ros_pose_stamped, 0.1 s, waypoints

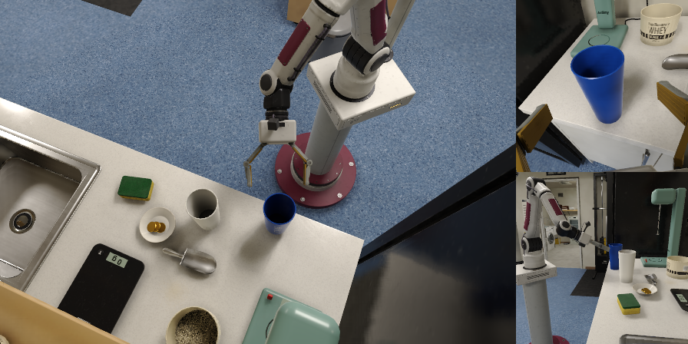R 339 -455 144, 83 -32 -46, -35 -94 3, 144. Camera 632 -640 1064, -35 15 -92, 39 92 0
pose: {position: {x: 0.3393, y: -0.4546, z: 0.1438}, orientation: {x: 0.842, y: -0.142, z: 0.509, w: 0.105}}
gripper: {position: 0.1437}

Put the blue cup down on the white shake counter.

pose: {position: {x: 0.3133, y: -0.4448, z: 0.1620}, orientation: {x: 0.847, y: -0.143, z: 0.501, w: 0.103}}
